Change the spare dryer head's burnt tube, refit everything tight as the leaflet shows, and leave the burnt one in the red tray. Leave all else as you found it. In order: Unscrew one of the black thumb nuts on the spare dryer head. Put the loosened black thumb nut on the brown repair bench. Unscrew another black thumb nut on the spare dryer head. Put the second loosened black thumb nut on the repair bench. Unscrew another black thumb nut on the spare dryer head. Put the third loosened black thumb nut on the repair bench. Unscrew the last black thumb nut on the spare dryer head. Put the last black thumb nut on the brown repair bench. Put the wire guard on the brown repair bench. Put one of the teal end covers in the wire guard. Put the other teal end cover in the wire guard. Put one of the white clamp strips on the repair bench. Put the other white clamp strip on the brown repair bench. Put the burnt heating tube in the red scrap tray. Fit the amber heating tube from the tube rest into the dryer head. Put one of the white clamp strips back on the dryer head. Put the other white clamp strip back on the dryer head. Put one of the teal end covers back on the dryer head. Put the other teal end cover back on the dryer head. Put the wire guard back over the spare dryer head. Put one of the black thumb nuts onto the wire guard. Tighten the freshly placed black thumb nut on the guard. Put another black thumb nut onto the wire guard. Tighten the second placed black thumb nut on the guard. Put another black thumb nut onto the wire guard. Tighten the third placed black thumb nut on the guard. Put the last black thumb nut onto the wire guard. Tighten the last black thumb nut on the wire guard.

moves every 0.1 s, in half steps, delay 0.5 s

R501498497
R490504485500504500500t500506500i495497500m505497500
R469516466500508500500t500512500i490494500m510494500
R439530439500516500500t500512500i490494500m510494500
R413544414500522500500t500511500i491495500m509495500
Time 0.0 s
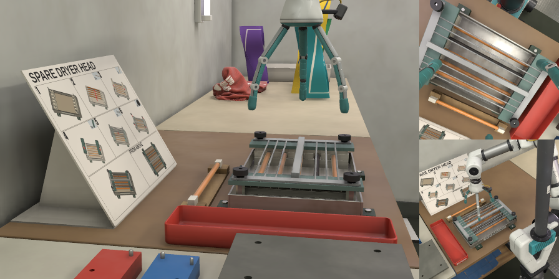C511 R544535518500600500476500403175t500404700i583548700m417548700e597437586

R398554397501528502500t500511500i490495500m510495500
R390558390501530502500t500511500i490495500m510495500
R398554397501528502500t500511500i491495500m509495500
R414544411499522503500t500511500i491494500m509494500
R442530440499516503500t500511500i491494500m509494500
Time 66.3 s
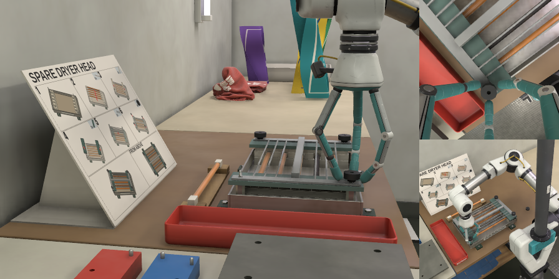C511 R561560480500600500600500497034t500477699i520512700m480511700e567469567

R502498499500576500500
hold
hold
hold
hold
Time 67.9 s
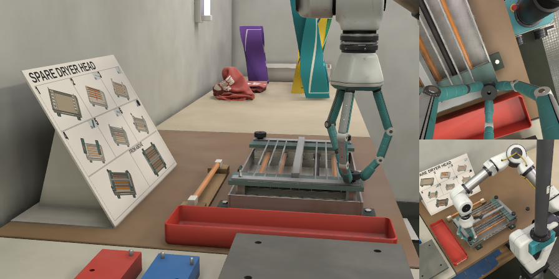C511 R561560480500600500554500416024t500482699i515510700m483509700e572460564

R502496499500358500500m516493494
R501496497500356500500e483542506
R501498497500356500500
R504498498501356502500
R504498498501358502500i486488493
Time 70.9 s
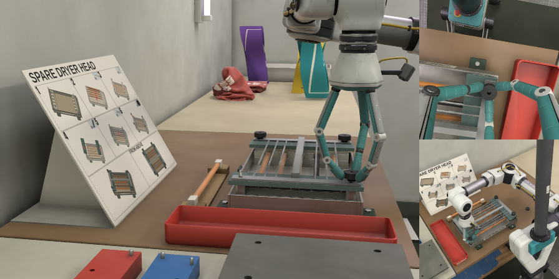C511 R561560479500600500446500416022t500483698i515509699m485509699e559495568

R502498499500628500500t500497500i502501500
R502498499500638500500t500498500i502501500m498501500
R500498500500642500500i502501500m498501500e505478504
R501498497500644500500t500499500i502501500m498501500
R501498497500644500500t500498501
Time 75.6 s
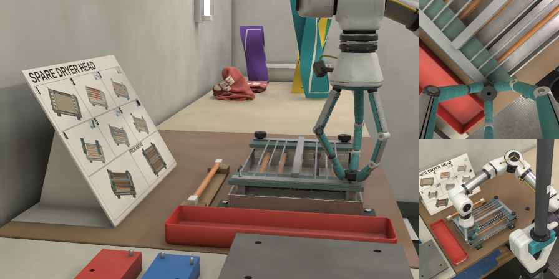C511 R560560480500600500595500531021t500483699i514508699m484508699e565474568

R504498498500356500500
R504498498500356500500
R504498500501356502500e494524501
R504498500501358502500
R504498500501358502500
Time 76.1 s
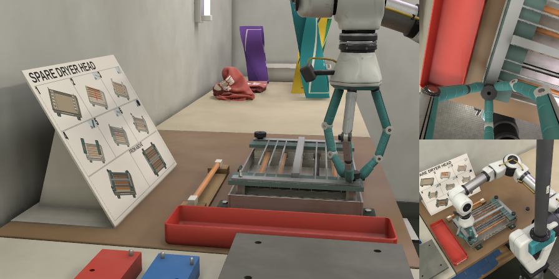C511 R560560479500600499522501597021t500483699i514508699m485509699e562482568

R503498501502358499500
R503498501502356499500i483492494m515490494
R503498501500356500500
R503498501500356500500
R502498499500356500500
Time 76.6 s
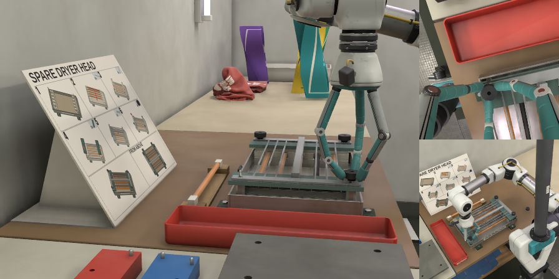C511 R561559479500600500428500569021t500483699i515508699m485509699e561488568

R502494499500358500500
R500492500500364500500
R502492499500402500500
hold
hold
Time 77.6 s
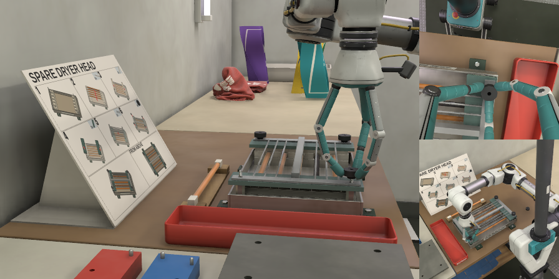C511 R561558480500600500445500416021t500484699i514508699m484509699e559496568

R503452537500542500500
R506448573500570500500e517466577
R507460615500596500500e526472617
R509474644500612500500e540474644
R510490659500620500500
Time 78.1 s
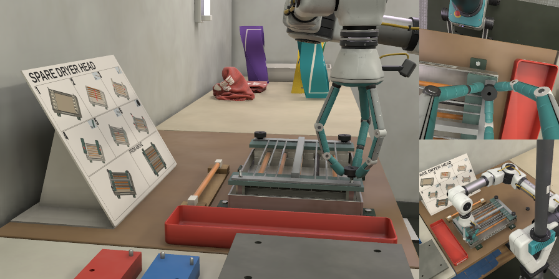C511 R561556480500600500444500417021t500484699i514508699m484509699e559494568

R511498665501624497500
R512502664501626497500
R512504664501626497500
R510506664502626499500e604500647
R510506664502624499500
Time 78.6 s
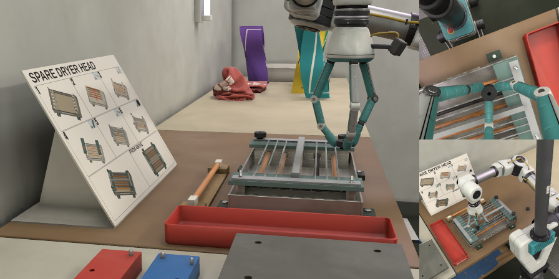C511 R561549503499600500405499469021t500484699i514508699m484509699e565488591

R511504663502624499500i484493494m517490493
R511504663502624499500
R511502663502626499500
R511504663502626499500e646520596
R511508663502624499500e645522581
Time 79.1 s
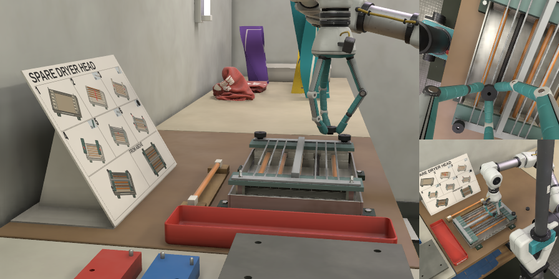C511 R563551538500600499417500556021t500484699i514508699m484509699e584489624

R510514659502622499500e639524566
R509532644502616499500
R508552624502610499500
R508576595502600499500
R505590567502592499500
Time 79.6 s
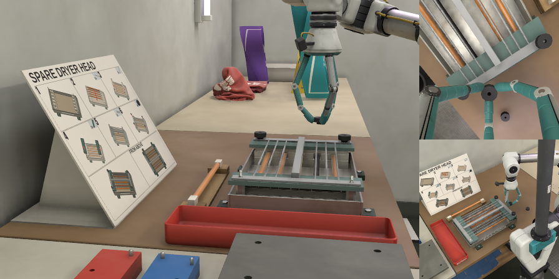C511 R564552573500600499493501600021t500484699i514509699m484509699e613492646

R504590538502578499500
R503582519503562501500
R503556505503540501500
hold
hold
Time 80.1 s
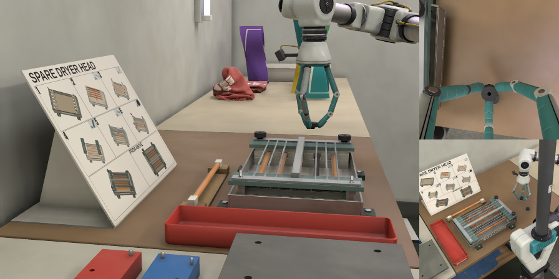C511 R565564598500600499565501576021t500484699i514509699m484509699e633500655

hold
hold
R501508497
R501518497
R501522497
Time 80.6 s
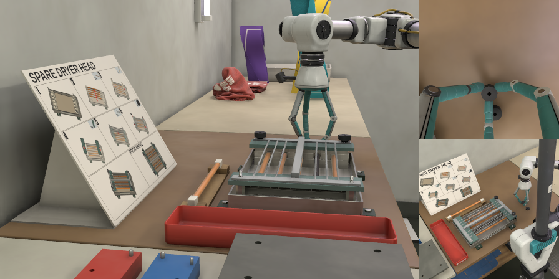C511 R566575601500600500584500554021t500484699i514509699m484509699e635504655

R501518497
R501510497500500500500
hold
hold
Rt500509498i488494496m513493496
Rt500503499i496498499m504498499
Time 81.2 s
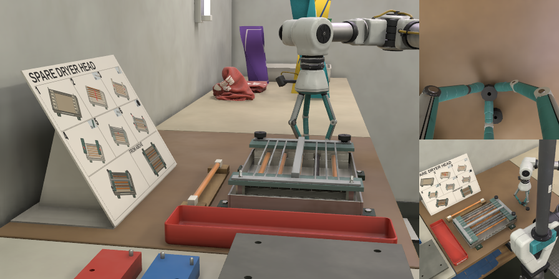C511 R566578601500600500584500554021t500484699i514509699m484509699e635505655

Rt500499500i501500500m499500500
Rt500499500i501501500m499501500
Rt500498500i501501500m499501500
Rt500498500i502501500m498501500
Rt500497500i503502500m497501500
Rt500497500m498501500
Rt500497500i503501500
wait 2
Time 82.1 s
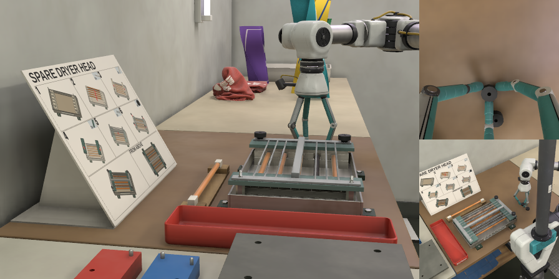C511 R566579601500600500584500554027t500481699i516510699m482510699e635505655

Rt500499500
R501492497500504500500i501500500
R501474497500520500500
R497452495500544500500e499482498
R486428485500580500500e484472495
R472416472500614500500e462462488
R454418454502636499500
R441430442502644499500
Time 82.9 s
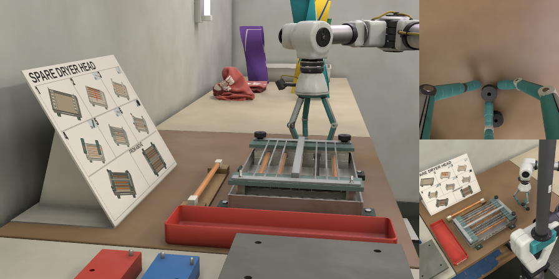C511 R566578601500600500586500552034t500477699i520512699m480511699e635505655

R430442433502648499500
R425452428500650500500e407462458
R421460426501650502500e408460453
R421464426501650502500e413458448
R421466424501650502500e414460443
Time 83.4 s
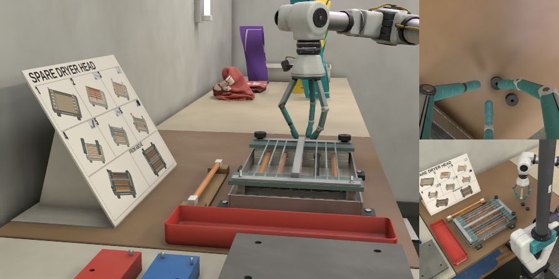C511 R560565596500600500599500488034t500477699i520512699m480511699e625498652

R421466426501648502500e420462440
R429468431501632502500e427466441
R438472440501610502500e441472447
R458482458498572501500
R479490477498538501500
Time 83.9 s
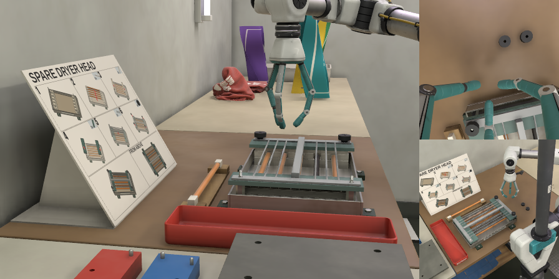C511 R544556581500600500537500407034t500477699i520512699m480511699e605489641

hold
hold
hold
hold
R502514499500506500500
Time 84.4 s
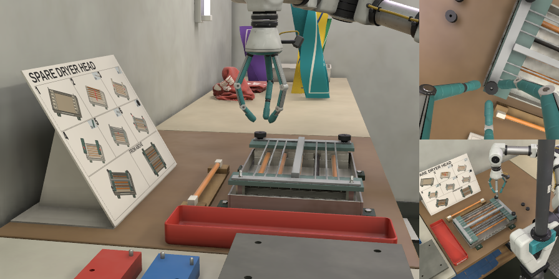C511 R531551569501600500459501409034t500477699i520512699m480511699e594483631

R502530499500512500500
R501540497500516500500
R501540497501514502500
R503534496501512502500
R503528496501510502500
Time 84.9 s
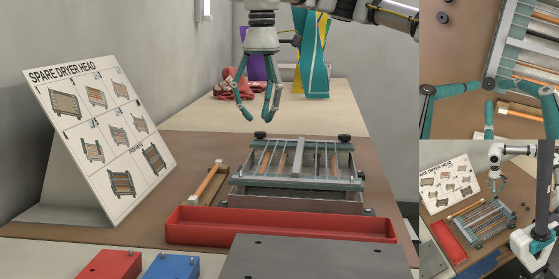C511 R531551569500600500455500411034t500477699i520512699m480511699e594483631

R502520499
hold
R501502497
hold
hold
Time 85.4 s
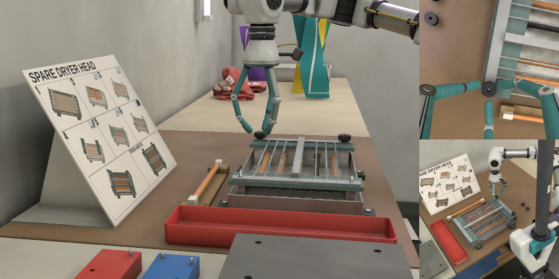C511 R531559569500600500446500416034t500477699i520512699m480511699e593487632

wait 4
Rt500504500i496498500m504498500
hold
Rt500504500
R503498496500498500500t500504500i496498500m504498500
R503498496500496500500t500504500i496498500
R503498496500492500500t500499500i501500500m500501500
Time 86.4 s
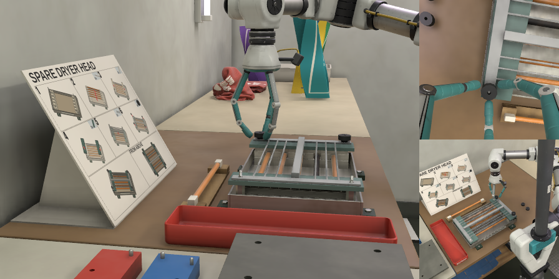C511 R531560569500600500445500416034t500477699i520512699m480511699e593487632

R501498497500480500500t500508497i490494496m511494496
R501498497500466500500t500517494i479487491m523487491
R501496497500446500500t500525491i470482486m531482486
R501496497500428500500i472482487m529483486
R501496497500406500500t500523491i473482487
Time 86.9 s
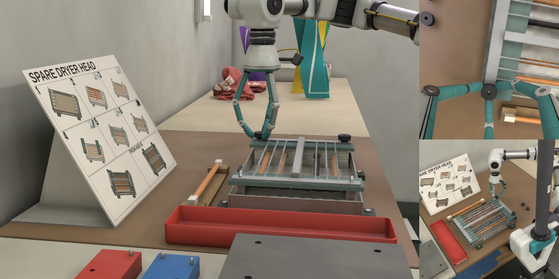C511 R531560569500600500447500416024t500482700i516510700m484509700e593487632

R501496497500390500500e499512503
R501496497500374500500i474481487
R501496497501364502500
R501496497501358502500
R501496497501356502500e498510501
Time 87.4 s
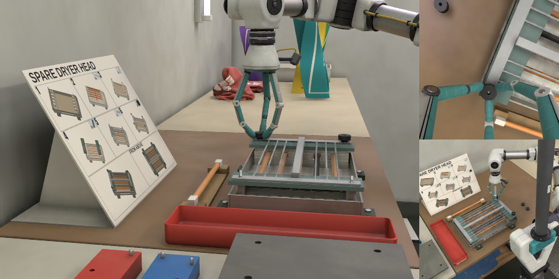C511 R531561569500600500478500403020t500483698i513509698m486508699e593489632

R501496497500356500500
R501496497500356500500
R501496497500356500500
R501496497501356502500
R501496497501356502500e498510501
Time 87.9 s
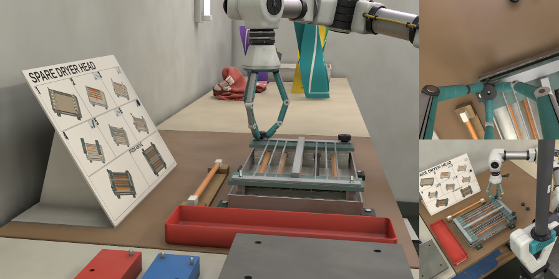C511 R531561569500600499565500424020t500483698i514509699m486509699e593492633

R503496496501356502500
R503496496500356500500
R501496497500356500500i474480487m527481487
R501496497500356500500e502510504
R502496495500356500500
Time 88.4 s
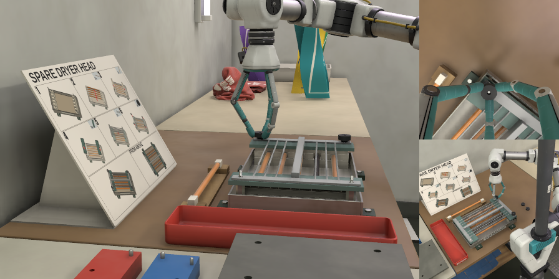C511 R531561569500600500599500516020t500483698i514509699m486509699e592494633

R502496495500356500500
R502496495500354500500
R503496496500354500500
R503496496500356500500t500522492i475479487m528482486e501506502
R503496496500356500500
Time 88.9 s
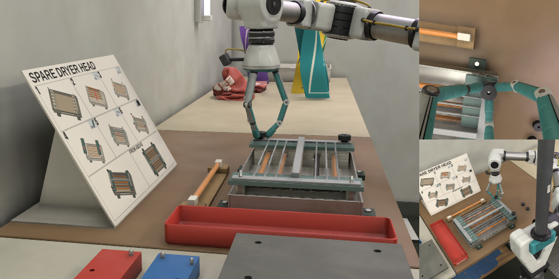C511 R531560569500600500536500593020t500483698i513509698m486508699e591496633

R503496496500356500500
R503496496500356500500
R503496496499356498500
R503496496500356500500
R503496496500364500500e501506502
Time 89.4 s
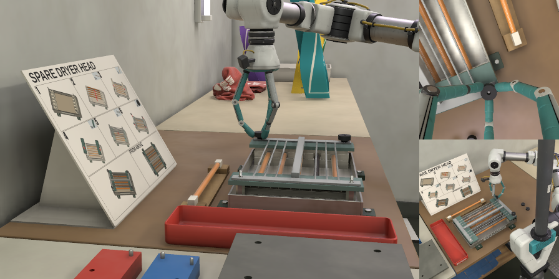C511 R531560569500600500438500579020t500483698i514509699m486508699e591498633

R503496496500402500500
R503496496502446499500
hold
hold
R504496498500498500500
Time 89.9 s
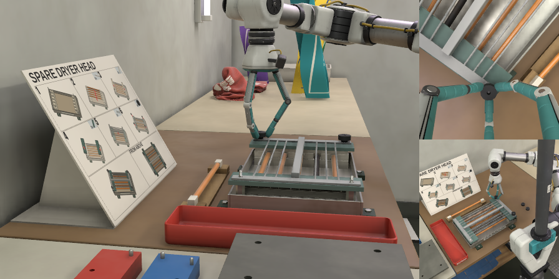C511 R531560569500600500401500487020t500483698i514509698m486508699e591500633

Ri475478487m527481486
hold
hold
R503496496500506500500t500511496i487489494m514490494
R504496498500518500500t500501500i499500500m501500500
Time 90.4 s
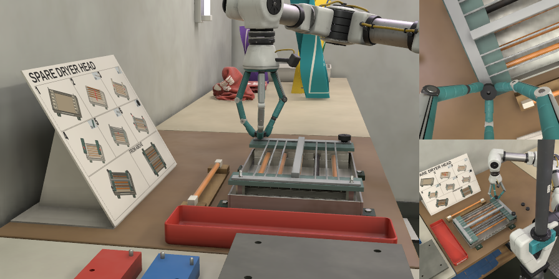C511 R531560569500600500411500455020t500483698i514509698m486508699e591499633

R504496498500548500500t500499500i501501500m499501500
R504496498500582500500t500499500i501501500m499501500
R501498497500610500500t500498500i501501500m498500500
R501498497500628500500t500498500i502501500e503494501
R501498497500638500500t500498500m498499500
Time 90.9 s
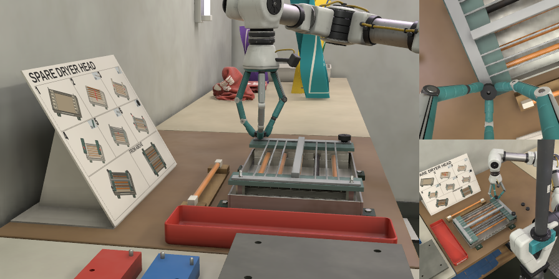C511 R531560569500600500410500456021t500483698i514509699m485508699e591500633

R501496497500642500500t500499500m499500500
R501496497500644500500i502501500m498501500
R501498497500642500500t500499500e503492501
R501498497500642500500t500499501
R502498499500642500500t500498501i501500500m499501500
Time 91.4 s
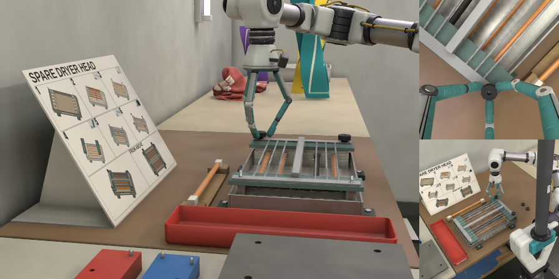C511 R531560569500600500402500521027t500480698i517510699m483510699e591499633

R502498499500644500500
R502498499500644500500e503492501
R503498496500644500500
R503496496502642499500
R503496496500642500500
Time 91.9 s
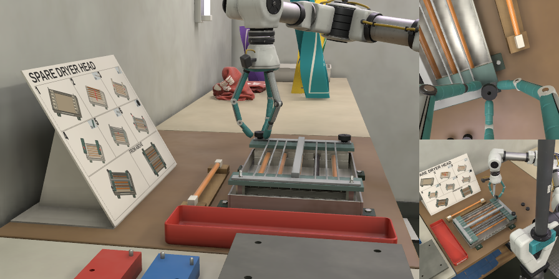C511 R531560569500600500467500594032t500478699i519512699m481511699e591497633

R501498497500642500500e502490499
R501498497500644500500
R501498497500644500500
R501496497500642500500
R502498499502642499500e505488502
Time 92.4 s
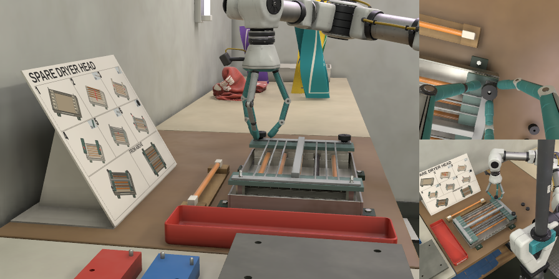C511 R531560569500600500564500577033t500477699i520511699m480512699e592495633

R502498499502642499500
R503498496500644500500
R502496495500644500500
R503498496500644500500
R501498497500642500500e504486500
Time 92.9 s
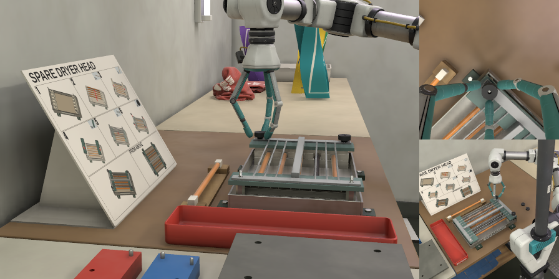C511 R531560569500600499599500485033t500477699i520511699m480512699e592493633

R501498497500634500500
R501496497500596500500
R501496497500554500500
hold
hold
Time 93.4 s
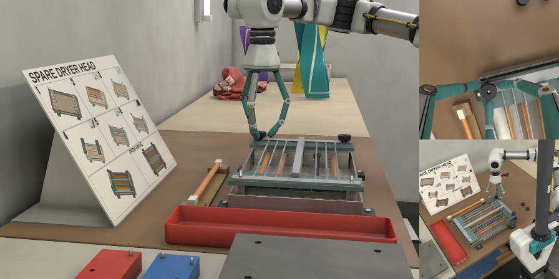C511 R531560569500600500538500407033t500477699i520511699m480512699e593490633

hold
hold
R504498498500498500500t500505500i496498500m504497500
R504498498500494500500
R502498499500486500500t500505500
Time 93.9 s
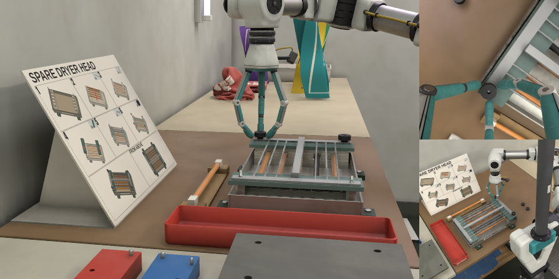C511 R531560569500600500486500401033t500477699i520511699m480512699e593488632

R501498497500476500500t500500499i497498500m504498500
R501498497500452500500t500504499i496497499m505497499
R501498497500426500500t500509497i491494496m510495496
R501498497500396500500t500511497i490493496m511495496
R501498497500376500500m512495496e499512503
R503496496501364502500
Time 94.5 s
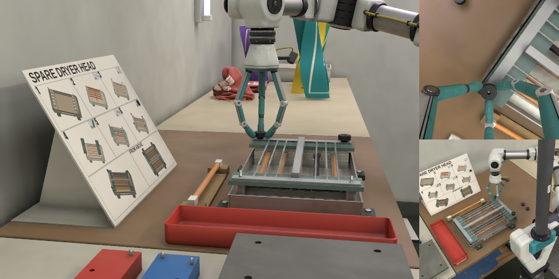C511 R531560569500600500490500401025t500481700i516510699m483509699e593489632

R503496496501360502500
R503496496501358502500i490493496m512494496
R503498496500358500500t500510497
R503496496500356500500i489493496m513494495e498510501
R501496497500356500500t500511497i488492496m514494495
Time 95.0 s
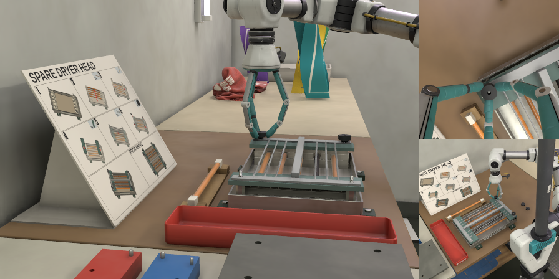C511 R531560569500600499551499414022t500482699i515509699m485508699e593491633

R503496496500356500500t500513496i486491495m515493494
R503498496500358500500i486490494m516492494
R503496496500358500500i485490494
R501496497501358502500e502510504
R501496497500356500500
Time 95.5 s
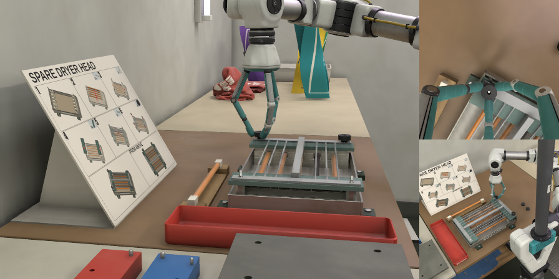C511 R531560569500600499600500499022t500482699i515509699m485508699e592493633

R501496497500356500500
R501496497500356500500
R501496497500358500500e502508504
R501496497500358500500
R501496497500356500500
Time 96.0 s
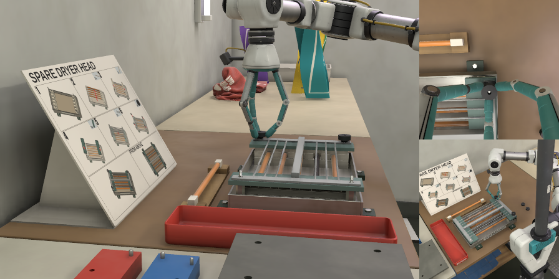C511 R531560569500600500553500585022t500483699i515509699m485508699e591496633

R501496497500356500500
R501496497500356500500i486489494m517493494
R503498496500358500500e501508502
R501496497500358500500
R501496497500358500500
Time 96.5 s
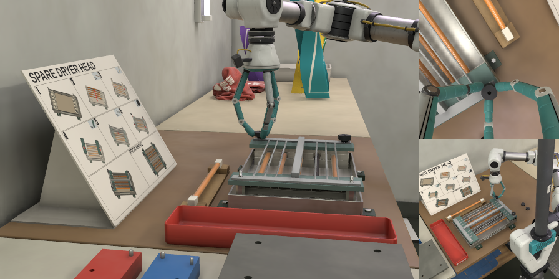C511 R531560569501600500455500589022t500483699i514509699m485508699e591497633

R501496497500364500500
R501498497500402500500
R501498497500446500500
hold
hold
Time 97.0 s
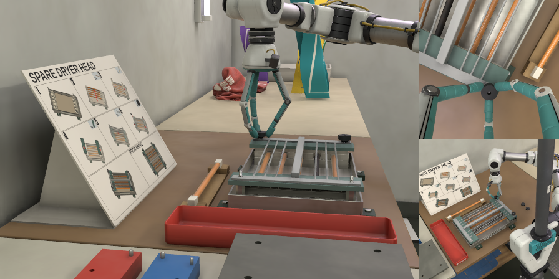C511 R531560569500600500400500507022t500483699i515508699m485508699e591499633

hold
hold
R503496496500506500500t500506498i492496497m508496497
R503496496500518500500t500499500i500501500m500499500
R501496497500548500500i501501500m499500500e504494503
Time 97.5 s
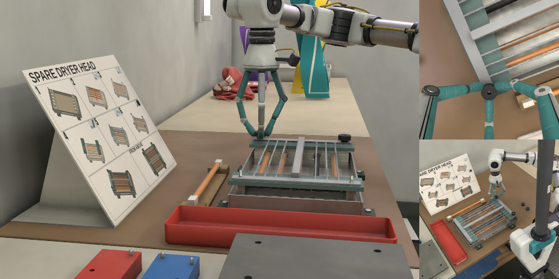C511 R531560569500600500411500455022t500482699i515508699m485509699e591500633

R501498497500580500500t500498500i501501500m498500500
R501498497500610500500t500498500i501502500m498500500
R501498497500628500500t500497500i502502500m498500500
R502498499500638500500t500499500m498500500e503494501
R504498498500642500500
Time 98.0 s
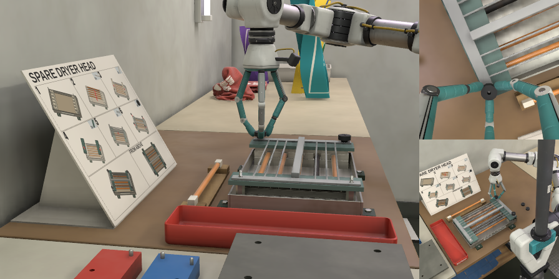C511 R531560569500600500408500461024t500481699i516508699m485510699e591500633

R504498498500642500500t500499500i501501500m498501500
R503498496500642500500
R501498497500642500500i501501500e502488499
R501496497502644499500t500499500
R501496497500644500500
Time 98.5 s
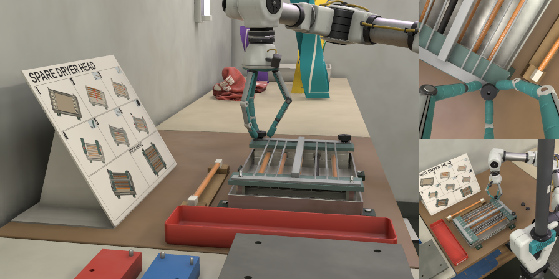C511 R531560569500600500409500541030t500478699i519510699m482510699e591498633

R501498497500644500500
R502498499500642500500
R504498498500642500500
R503498496502642499500e505486502
R503498496502642499500
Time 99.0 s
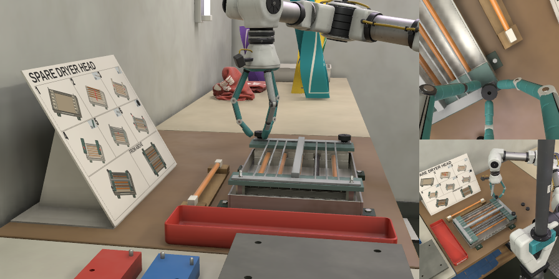C511 R531560569501600500488500599033t500477699i520511699m480511699e591496633

R501496497502644499500
R501496497501644502500
R501498497501644502500
R501498497500642500500
R501498497500642500500e505488502
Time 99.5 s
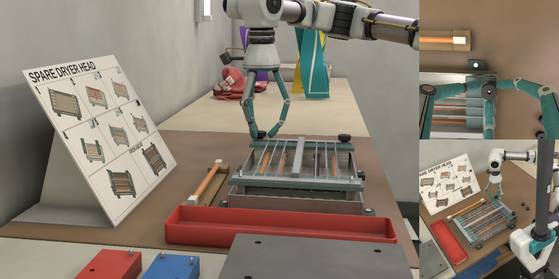C511 R531560569500600499578500562033t500477699i520511699m480511699e592494633

R501498497500642500500
R503496496500642500500
R503498496500644500500
R501498497500644500500
R502498499500636500500e501488497
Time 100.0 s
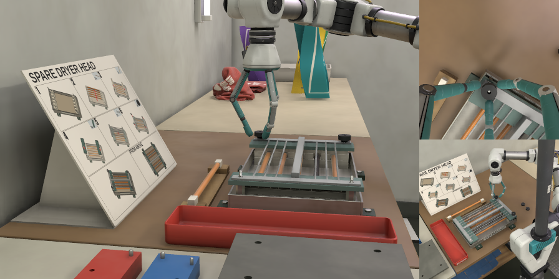C511 R531560569500600500594500465033t500477699i520511699m480511699e592492633

R502498499500596500500
R501496497500554500500
hold
hold
hold
